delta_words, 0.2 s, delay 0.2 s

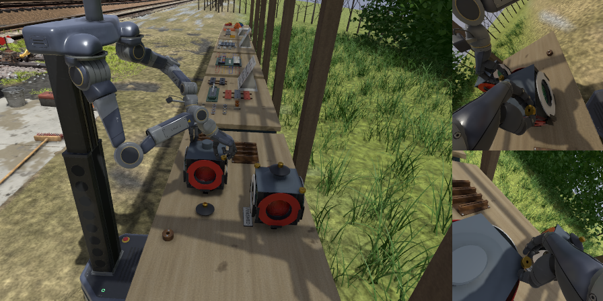R 17 630 1086, 0 100 1, 98 0 22, 32, tips 15 23 125, 24 70 125, 6 71 125, -10 40 66, -22 39 60. L -135 629 1247, 0 100 1, -36 -1 93, 17, tips 16 -32 124, 24 -65 125, 6 -64 125, -10 -41 57, -21 -40 52. Base. Camera 841, 2 48 87, 100 -5 0

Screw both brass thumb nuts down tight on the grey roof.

R left 1 near 2 ccw 37 close 1i500500500m500500499r500500500l500500500 L left 1 tipnear 1 cw 41 close 15t501480493i498512496m499510496r499499499l500499499 B500500500
